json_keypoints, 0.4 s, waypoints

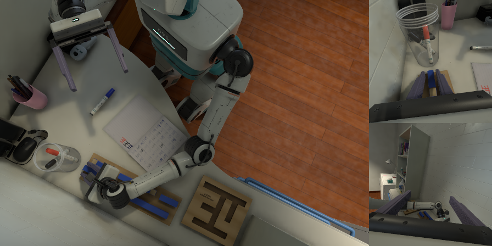R 396 22 433, 39 92 -9, 92 -39 7, 128. L 662 77 41, 20 -68 -71, -96 -28 0, 36. Base. Camera 429 350 1104, -14 -12 -98, -69 72 1
{"right": {"points": [348.4, -87.4, 443.5, 327.6, 51.2, 428.1, 463.6, -6.4, 437.9]}, "left": {"points": [638.5, 158.3, 126.1, 635.4, 68.9, 41.4, 688.8, 84.3, 41.5]}, "base": [0.0, 0.0, 0.000]}

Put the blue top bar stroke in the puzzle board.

{"left": {"points": [638.4, 158.5, 121.0, 635.4, 69.1, 36.3, 688.8, 84.5, 36.3]}, "base": [-0.3, 0.0, 0.000]}
